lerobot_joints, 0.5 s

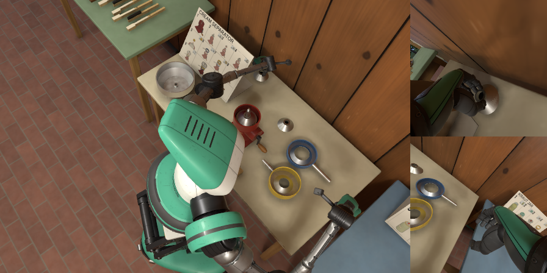R joints 52 42 -19 113 56 -95 13, 528 -209 272, -1 1 -100, 92 40 -1, 44, tips 15 17 125, 21 76 125, 4 76 126, -12 76 122, -27 79 109. L joints 60 50 -45 47 28 -72 78, 569 624 47, 0 0 -100, -15 -99 0, 26, tips 15 -26 124, 22 -67 126, 4 -68 125, -12 -61 122, -28 -63 109. Torso joints 214. Base. Camera -40 -387 1502, 13 43 -89, 97 -26 1
{"right_j1.pos": 51.5, "right_j2.pos": 42.5, "right_j3.pos": -19.2, "right_j4.pos": 113.3, "right_j5.pos": 56.5, "right_j6.pos": -95.0, "right_j7.pos": 12.9, "right_grip.pos": 46, "right_thumb_x.pos": 15.3, "right_thumb_y.pos": 17.3, "right_thumb_z.pos": 124.7, "right_index_x.pos": 21.4, "right_index_y.pos": 76.4, "right_index_z.pos": 125.4, "right_middle_x.pos": 3.6, "right_middle_y.pos": 76.0, "right_middle_z.pos": 125.6, "right_ring_x.pos": -12.5, "right_ring_y.pos": 76.4, "right_ring_z.pos": 121.8, "right_little_x.pos": -27.1, "right_little_y.pos": 79.1, "right_little_z.pos": 109.3, "left_j1.pos": 60.1, "left_j2.pos": 50.3, "left_j3.pos": -45.3, "left_j4.pos": 46.7, "left_j5.pos": 27.9, "left_j6.pos": -71.8, "left_j7.pos": 78.1, "left_grip.pos": 27, "left_thumb_x.pos": 15.1, "left_thumb_y.pos": -26.2, "left_thumb_z.pos": 123.7, "left_index_x.pos": 21.7, "left_index_y.pos": -66.5, "left_index_z.pos": 126.1, "left_middle_x.pos": 3.6, "left_middle_y.pos": -68.0, "left_middle_z.pos": 125.4, "left_ring_x.pos": -12.4, "left_ring_y.pos": -60.7, "left_ring_z.pos": 121.9, "left_little_x.pos": -28.0, "left_little_y.pos": -62.8, "left_little_z.pos": 109.5, "t1.pos": 214.4, "forward.pos": 0.0, "left.pos": 0.0, "turn_left.pos": 0.0}

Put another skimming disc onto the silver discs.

{"right_j1.pos": 51.7, "right_j2.pos": 42.4, "right_j3.pos": -19.2, "right_j4.pos": 113.3, "right_j5.pos": 56.5, "right_j6.pos": -95.1, "right_j7.pos": 12.9, "right_grip.pos": 46, "right_thumb_x.pos": 15.4, "right_thumb_y.pos": 17.1, "right_thumb_z.pos": 124.7, "right_index_x.pos": 21.3, "right_index_y.pos": 76.4, "right_index_z.pos": 125.4, "right_middle_x.pos": 3.6, "right_middle_y.pos": 76.0, "right_middle_z.pos": 125.5, "right_ring_x.pos": -12.5, "right_ring_y.pos": 76.5, "right_ring_z.pos": 121.8, "right_little_x.pos": -27.1, "right_little_y.pos": 79.3, "right_little_z.pos": 109.2, "left_j1.pos": 54.2, "left_j2.pos": 64.4, "left_j3.pos": -44.6, "left_j4.pos": 78.0, "left_j5.pos": 37.2, "left_j6.pos": -76.8, "left_j7.pos": 72.6, "left_grip.pos": 12, "left_thumb_x.pos": 16.3, "left_thumb_y.pos": -41.1, "left_thumb_z.pos": 119.5, "left_index_x.pos": 20.3, "left_index_y.pos": -55.1, "left_index_z.pos": 122.8, "left_middle_x.pos": 3.9, "left_middle_y.pos": -62.6, "left_middle_z.pos": 123.9, "left_ring_x.pos": -12.5, "left_ring_y.pos": -61.3, "left_ring_z.pos": 122.0, "left_little_x.pos": -27.9, "left_little_y.pos": -63.3, "left_little_z.pos": 109.5, "t1.pos": 213.7, "forward.pos": 0.0, "left.pos": -0.1, "turn_left.pos": 0.0}
